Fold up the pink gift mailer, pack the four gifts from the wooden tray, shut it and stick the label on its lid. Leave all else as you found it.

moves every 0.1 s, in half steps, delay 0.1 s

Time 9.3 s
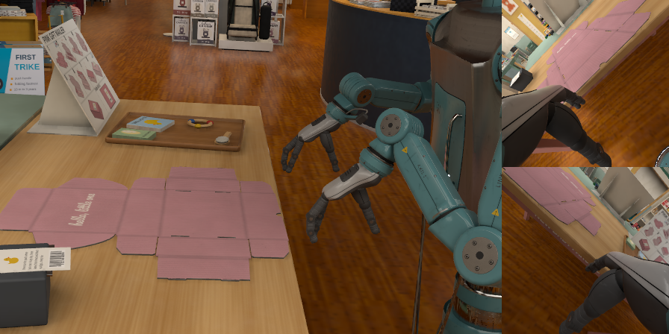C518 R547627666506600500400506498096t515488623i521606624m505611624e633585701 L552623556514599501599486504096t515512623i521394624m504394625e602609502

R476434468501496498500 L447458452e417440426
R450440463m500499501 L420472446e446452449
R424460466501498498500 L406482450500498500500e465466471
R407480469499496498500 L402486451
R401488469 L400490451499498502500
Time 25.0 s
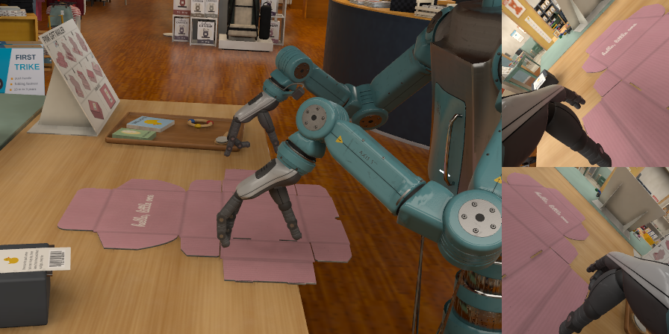C518 R508613643510599500401510497076t515488623i517605624m505551597e580592684 L512613520511599501599489503096t515512623i521395624m504394625e585589478

hold
hold
hold
R503500497499498502500t500503501i500498501 L499500504500504500500
R519502476498486508500t500511501i500493501 L490500520502516501500
R537504457494474515500t500515501i499488501 L479502536501530502500
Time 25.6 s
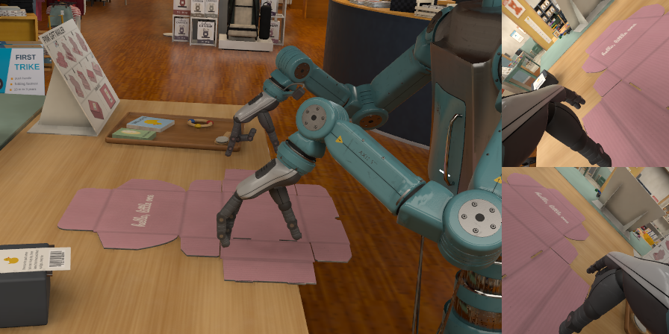C518 R508613642510600499401510497070t515488623i516603625m507543575e581592684 L512613520511599500599489502096t515512623i521395624m504394625e584588478

R546506449491468516500t500513498i500487497 L475504545501536502500
R546506447491468516500t500511493i500489492 L476504547503536503500
R546508447491468516500t500512485i500489484 L477506545503536503500
R546508447491468518500t500510485i500490485 L475504543501536502500
R546506449491466518500t501510489i501490491 L477504545501536502500
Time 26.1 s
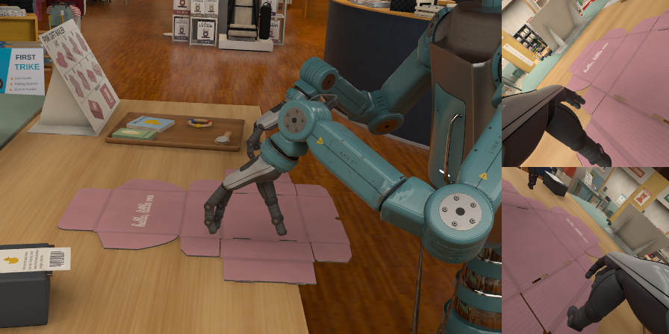C518 R518614631497600495404496472041t516508620i516585620m507543575e592596687 L506614530509600499596491475096t515512623i521395624m504394625e579588482

R544506448491466516500t500503497i500499501m500500499 L477504545503536503500
R544508448491468516500t500511497i501493497m500500497 L477504543503536503500
R546508447489468516500t500503499i501497498m499500500 L475504545503536503500
R546508449489468516500t501509497i502489495m500500499 L477504545501536502500
R548508449491468518500t501497500i500501501m500500501 L477504543501536502500
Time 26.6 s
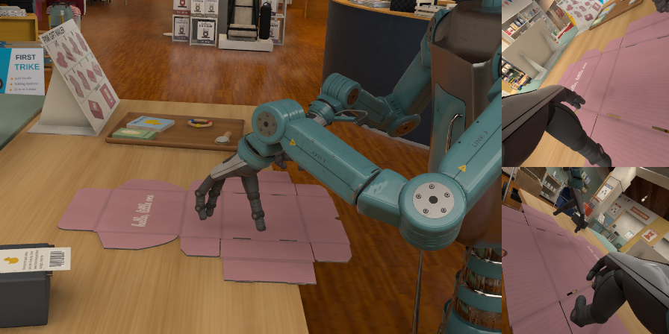C518 R531616614483597482421476443019t516523606i517571607m506543573e602597690 L499615543506600499580494441096t515512623i521395624m504394625e571586489

R558514444488472520500t501500500i500499500 L477504543503536503500
R568522443486478521500t500496501i499505502m500500501 L477504545503536503500
R579534450484492520500 L477504545503536505500
R577546462482506518500 L475504545501536504500
R550556479488508511500i500501500 L475504543501536502500
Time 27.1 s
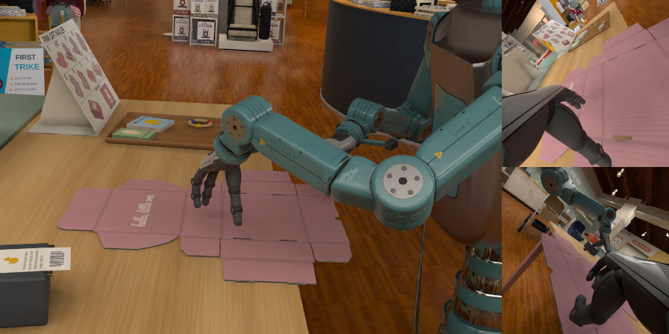C518 R547621599471590467441456433021t517522606i517572608m506543574e618599689 L492616555503600499556498417096t515512623i521395624m504394625e562583499

R515560492 L477504543501536502500
R498542499498500499500 L475508545501536502500
L477512543501534502500
R499500502500500500500 L485528529501522502500
R500500500 L494546513501510502500
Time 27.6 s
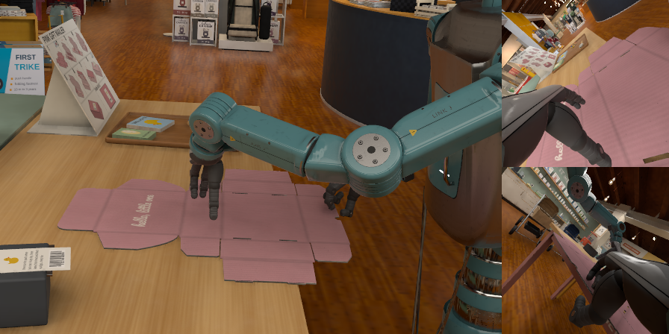C518 R553632596465586463441449437022t517521606i517573608m506543574e630601685 L486618567501600500525500403096t515512623i521395624m504394625e553575514

L497548503500504500500
L498538499500502500500
L500520500
Lm499498501
L501518498
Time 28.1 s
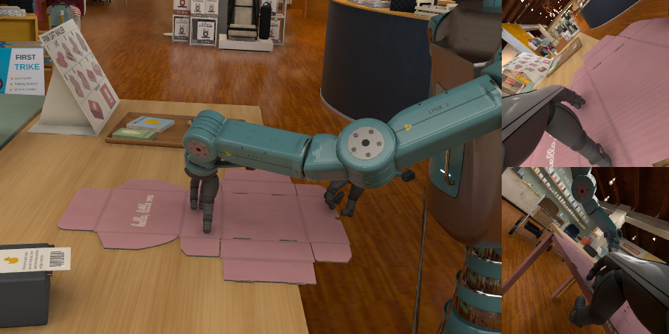C518 R554632596465586463441450437022t517521606i517573608m506543574e630601685 L485626569499600502520502402096t515513623i521395624m505395624e552575519

Lm499497501
hold
Lm499496501
L503518497m498495501
R496500501 Lt500498500
Lm498494501
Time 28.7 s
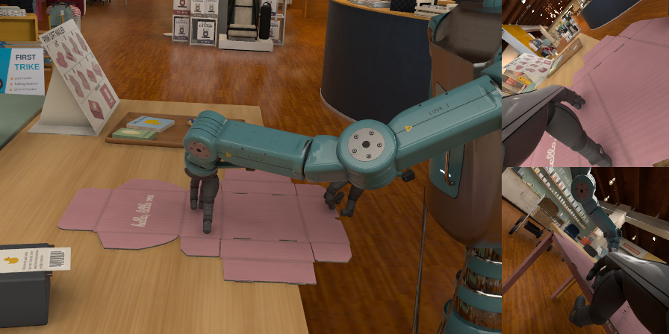C518 R554632596465586463441450437022t517521606i517573608m506543574e630601685 L485626570499600503520503402096t515513623i521395624m505396625e552575519

hold
Lt500499501m498494501
hold
Lm497494500
hold
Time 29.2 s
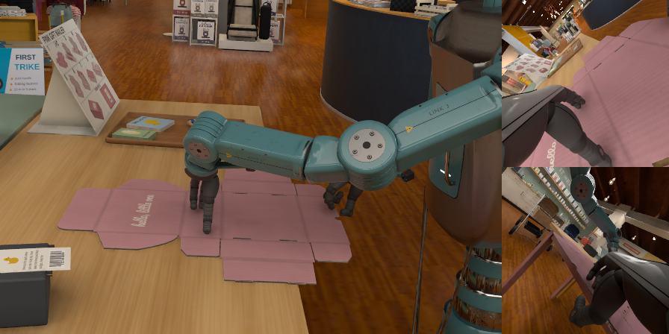C518 R553632596465586463441450437022t517521606i517573608m506543574e630601685 L485626569499600503520503402096t515513623i521395624m504393626e552576518

Lm498496500
Lt500498500
Lm499498500
hold
Lm499500500
Lm500500501
Lt500497500m500501501
Lt500496500m500502501
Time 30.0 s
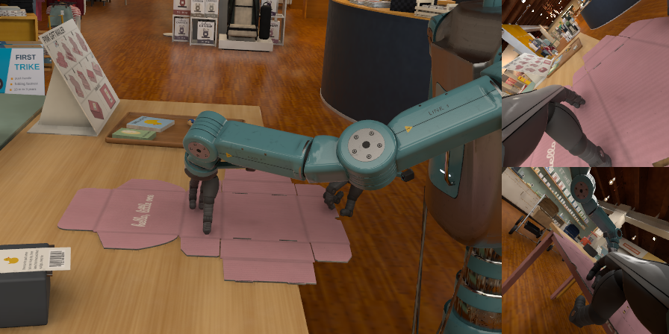C518 R553632596465586463441450437022t517521606i517573608m506543574e630601685 L485626569499600502520503402096t515512622i521395624m503390625e552575519

Lt500495501
Lt500494502m500503501
Lm500503501
Lt500495501m501504501
hold
Lm501505502
hold
Lm501506502
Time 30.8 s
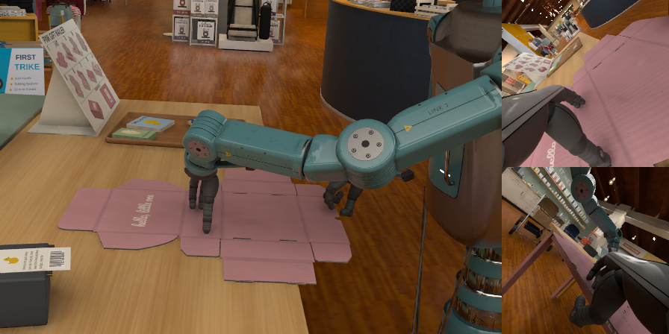C518 R553632596465586463441450437022t517521606i517573608m506543574e630601685 L484626570499600502520502402096t516510623i521395624m504391625e552575519

hold
Lm501506502
Lt499496501m501507502
hold
Lm501507502
hold
Lm501508501
hold
hold
Lm501508502
hold
hold
Lm501509502
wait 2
R494500500 Lm501510502
R473500499
R455494498500498500500 Lt500496501
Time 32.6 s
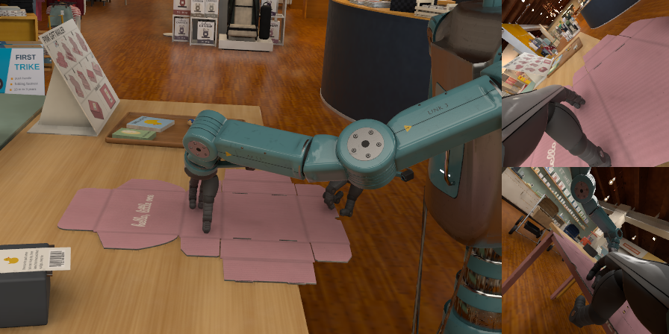C518 R553632596465586463441450437022t517521606i517573608m506543574e630601685 L484626570499600502520502402096t515511623i521395624m504392625e552575519

R459466499500490500500
R473434499500480500500
R482416497500472500500 Lm501510502
R483410495500466500500t498501500 Lm502510502
R478414496500464500500 Lm502510502
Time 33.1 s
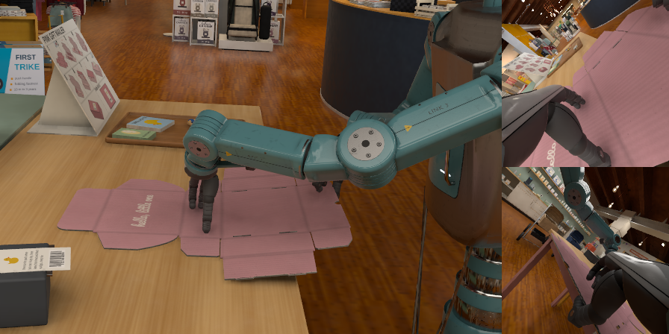C518 R545620596470586459449450430023t519520607i517573608m506543574e611597692 L484626570499600502520502402096t515510623i521395624m503393625e552575519

R472418496500464500500t497502499
R464418496498468499500t496502499
R453418497498474499500
R445424497
R438430497500494500500 Lm503509502
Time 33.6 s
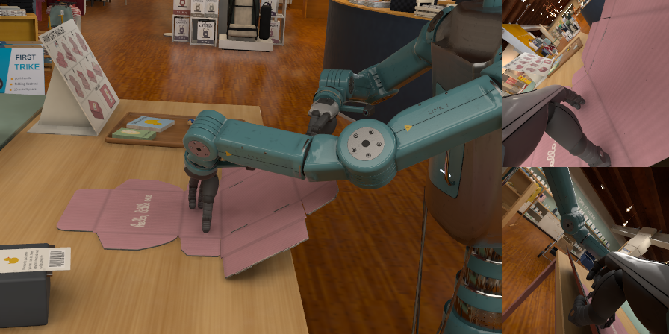C518 R539597595483586453471450419022t518521606i517573608m506543574e585579700 L484625570499600502520502402096t515510623i521395624m503394625e552575519

R432434497t497501500 Lt501496501
R436446498
R482488499
R531532501
R556558501
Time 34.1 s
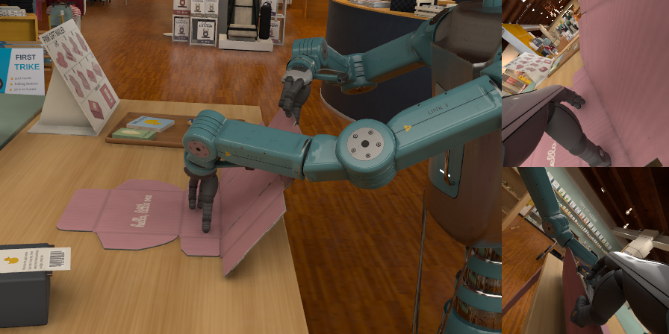C518 R526583594484587453472450418021t515522606i517573608m506543574e574574696 L484625570499600502521503402096t516510623i521395624m505395625e552575519

R558568502 Lm501507502
R551576502500506500500t500500499 Lm501505502
R543580502500514500500t501500500 L505514495
R535582502500524500500 L511480499m500504502
R529584502498532499500 L519446506m500503501
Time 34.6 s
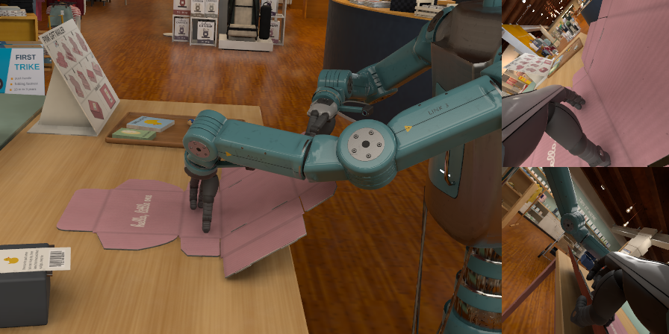C518 R540601595481586453468450420021t515522606i517573608m506543574e588581700 L484625570499600503520503402096t515509623i521395624m505397626e552575519

R522584502498534499500 L543440516t500503500m499498499
R517588505502534501500t501499500 L568464524t500505500m499494498e524526459
R512592503502532501500 L576496526
R508586502502528501500 L568516524t500502499
R505554504502516501500 L546536515
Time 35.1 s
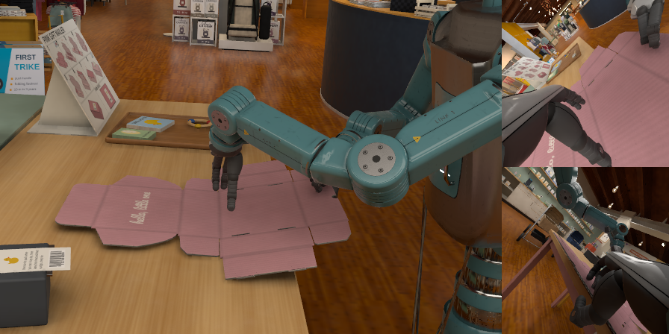C518 R545625596468586460446449433022t516521606i517573608m506543574e614598691 L497616574500600500520500402096t516512623i521395624m504395626e557580510

R502520501500506500500 L522546504
L508548500
R500500500 L504542499
L502524501m500499500
L502518499
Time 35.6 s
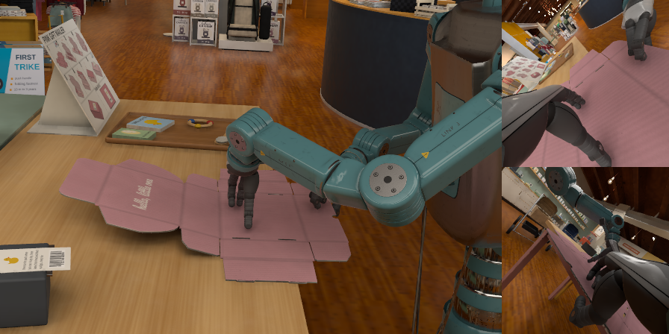C518 R546632596465586463441449437022t517521606i517573608m506543574e621601686 L504625576500600501520501402096t516512622i521395624m505395625e562587509

hold
hold
Lm499498500
Lm499497500
Lt499499500m499497501
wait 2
Lm499496501
Lt500502499
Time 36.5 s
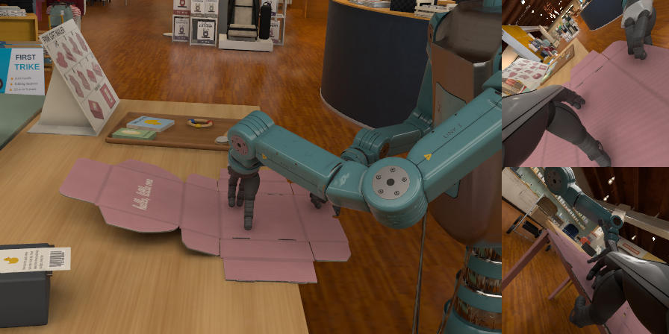C518 R546632596465586463441449437022t517521606i517573608m506543574e621601686 L504626576499600503520503402096t515512622i521395624m504395625e562587508

Lt499504498
Lt499505498m499495501
Lt500501500
R496496501500498500500 Lt501497502
R488480505500488500500
R481462507500478500500 Lm499494499
R482450505500472500500 Lt500499501
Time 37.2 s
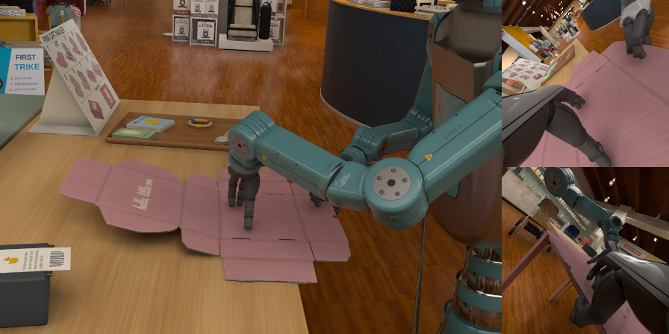C518 R545630596466586462443449435022t517521606i517573608m506543574e618600689 L504625576499600503520503402096t515513622i521395624m504394626e563587508

R484446499500466500500t499501500
R479450494500462500500
R468454495500464500500t498502499 Lt501498501m502500501
R454460495501470498500t497503499e396420514
R441466494500474500500e409430499 Lt503497501m503503501
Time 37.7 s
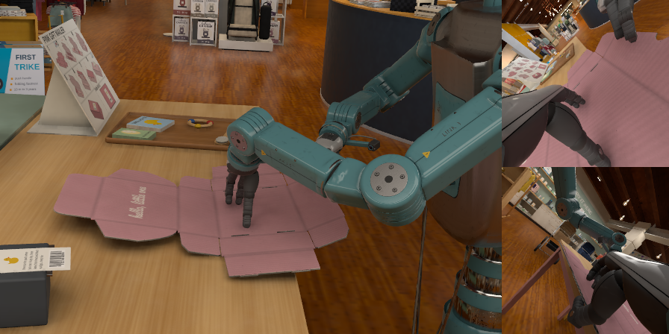C518 R542617596479586454465449421024t519519607i517573608m506543574e591581701 L503625577499600501521501402096t513513622i521394624m501389625e562586509

R431476493500482500500t496503499e427454487 Lm504505501
R427488494t496504499e448482477 Lm504507501
R431504495t496503499 Lt504499501m505508502
R437518496 Lm504509502
R445530497t496501499 Lm504510502
